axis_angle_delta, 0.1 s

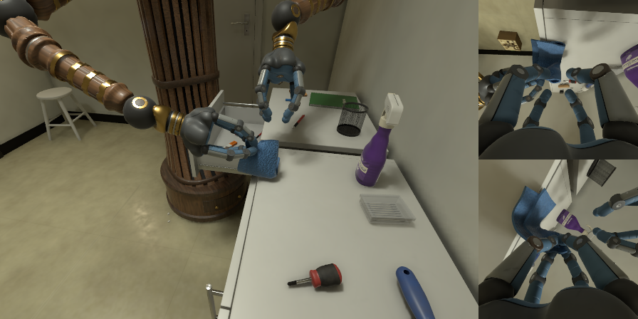R 774 -196 891, 55 77 -33, 38 13 92, 6, tips 0 -11 181, 11 -2 180, -1 15 177, -17 4 180. L 752 -86 945, 47 -44 -77, 7 89 -46, 50, tips 0 35 179, 35 0 179, 0 -35 179, -35 0 179. Camera 1188 -504 1223, -67 45 -59, 56 83 -1

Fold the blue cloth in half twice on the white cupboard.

right position: 0.8 -0.9 -0.1; rotation: 0.66 0.65 -0.38 9.3; gripper: 0.0; thumb: 0.0 2.0 -1.2; index: -2.3 0.2 -1.5; middle: 0.0 -2.0 -1.1; ring: 2.5 -0.4 -1.5
left position: -0.6 0.1 -0.2; rotation: -0.11 0.04 0.99 2.1; gripper: 5.1; thumb: 0.0 0.0 0.0; index: 0.0 0.0 -0.1; middle: 0.0 -0.1 0.0; ring: -0.1 0.0 0.0
